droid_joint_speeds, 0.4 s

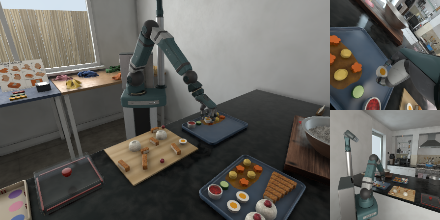R joints -45 22 113 8 -2, 438 402 69, 1 -2 -100, 68 73 0, 18, tips 15 24 124, 16 72 125, 6 44 68. Torso joints 640. Base. Camera 1297 139 523, -91 4 -42, 5 100 -1

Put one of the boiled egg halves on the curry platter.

[0.00, 0.17, 0.04, -0.21, 0.00, 0.96, 0.000, 0.000, 0.000, 0.000, 0.000, 0.000, 0.000, 0.000, 0.000, 0.000, 0.000, 0.000, 0.000]
